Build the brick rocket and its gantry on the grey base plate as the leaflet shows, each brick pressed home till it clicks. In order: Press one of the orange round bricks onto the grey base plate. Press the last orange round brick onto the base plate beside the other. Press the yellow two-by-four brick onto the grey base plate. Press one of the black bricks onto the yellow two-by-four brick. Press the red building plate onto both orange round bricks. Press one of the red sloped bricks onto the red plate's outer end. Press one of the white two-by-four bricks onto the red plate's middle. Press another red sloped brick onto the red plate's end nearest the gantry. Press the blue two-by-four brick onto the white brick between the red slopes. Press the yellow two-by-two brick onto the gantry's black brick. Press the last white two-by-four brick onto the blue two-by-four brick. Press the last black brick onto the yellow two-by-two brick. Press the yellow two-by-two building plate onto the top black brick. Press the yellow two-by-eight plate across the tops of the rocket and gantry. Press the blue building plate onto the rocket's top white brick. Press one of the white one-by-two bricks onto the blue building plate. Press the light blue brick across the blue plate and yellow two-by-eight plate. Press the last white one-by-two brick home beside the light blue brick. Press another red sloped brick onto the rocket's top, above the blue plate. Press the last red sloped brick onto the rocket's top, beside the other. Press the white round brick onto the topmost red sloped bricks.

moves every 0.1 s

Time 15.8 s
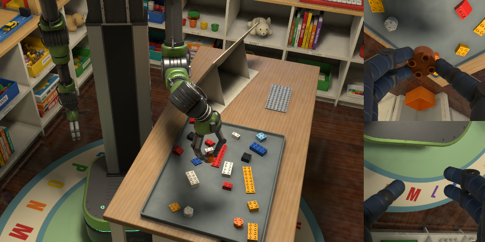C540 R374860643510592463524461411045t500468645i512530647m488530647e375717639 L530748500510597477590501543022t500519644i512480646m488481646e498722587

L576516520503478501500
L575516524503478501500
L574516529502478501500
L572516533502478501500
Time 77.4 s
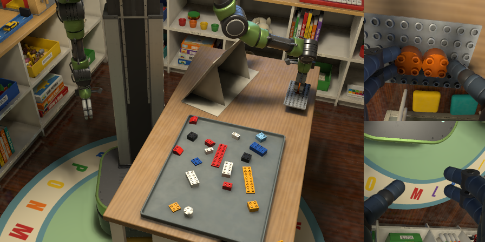C540 R390838657509592463524462411045t500468645i512530647m488530647e389696655 L638783647499600500532500595053t500535644i512465646m488464646e550694627

hold
hold
hold
hold
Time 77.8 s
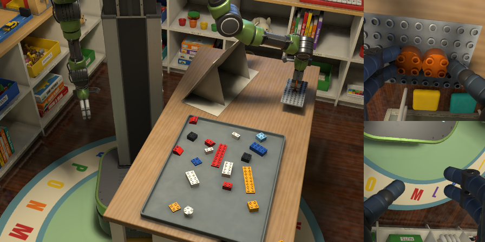C540 R387839659510592463523461411045t500468645i512530647m488530647e388696655 L633780649500600500532500595053t500535644i512465646m488464646e549694627

hold
hold
hold
hold
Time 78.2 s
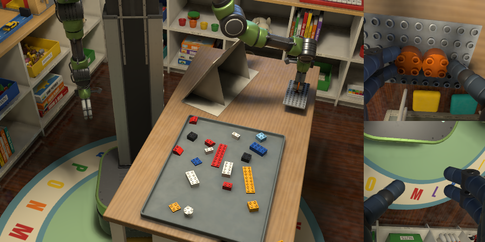C540 R389839658509592463524462411045t500468645i512530647m488530647e389696655 L636782648499600500532500595053t500535644i512465646m488464646e550694627

hold
hold
hold
Lt500471492
